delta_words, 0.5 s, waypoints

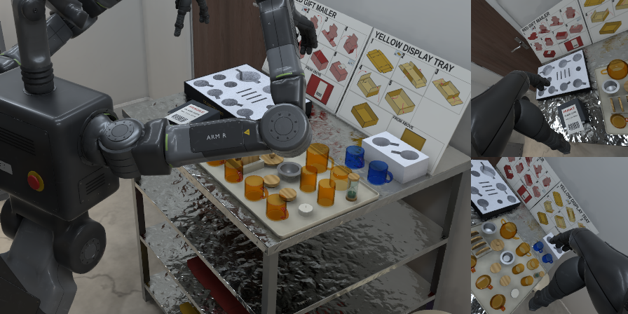R 120 623 1426, 0 100 0, 56 0 83, 96, tips 15 -12 123, 21 106 124, 4 106 125, -13 107 122, -28 104 102. L -115 641 1672, 0 100 0, -56 0 -83, 96, tips 15 12 123, 24 -105 124, 6 -106 125, -10 -40 66, -21 -39 60. Base. Camera 1036, 0 53 85, 100 0 0

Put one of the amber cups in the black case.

R right 0 L right 0t500500500i500500500m500500500r500500501l500500500 B506506457
